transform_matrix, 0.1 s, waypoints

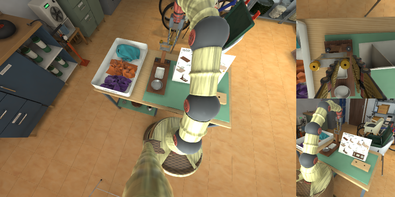R 758 77 1097, 0 0 -100, -17 -99 0, 33. Base. Camera 36 198 1672, 36 3 -93, 9 -100 0
matrix: 0.986 -0.167 0.003 0.758 -0.167 -0.986 0.000 0.077 0.003 0.000 -1.000 1.097; gripper: 0.033
base: 0.000 0.000 0.000

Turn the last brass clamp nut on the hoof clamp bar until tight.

matrix: 0.986 -0.166 0.002 0.759 -0.166 -0.986 0.001 0.077 0.002 -0.001 -1.000 1.097; gripper: 0.021
